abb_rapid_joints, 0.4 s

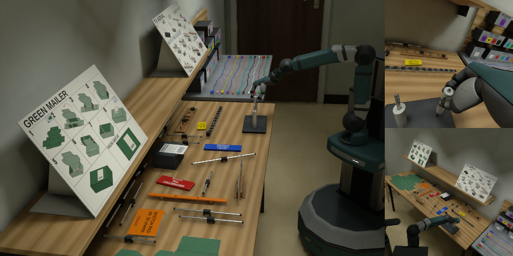R joints 52 -8 116 27 35, 388 -368 130, 41 4 -91, 18 -98 4, 11, tips 15 33 125, 21 59 126, 4 60 125. Torso joints 319. Base. Camera 1695 1234 1025, -44 -77 -45, -85 52 -7
MoveAbsJ [52.0,-7.8,115.7,27.2,35.1], vmax, fine, tool0;
g_MoveTo 11.4;
Set_thumb [15.0,33.1,124.6];
Set_index [21.1,58.9,126.0];
Set_middle [3.9,60.2,125.3];
Set_torso [318.7];
Set_base [0.0,0.0,0.0];

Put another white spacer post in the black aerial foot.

MoveAbsJ [52.1,-5.9,120.2,21.2,35.2], vmax, fine, tool0;
g_MoveTo 0.0;
Set_thumb [16.6,46.2,120.6];
Set_index [20.3,49.4,122.8];
Set_middle [4.2,55.3,123.2];
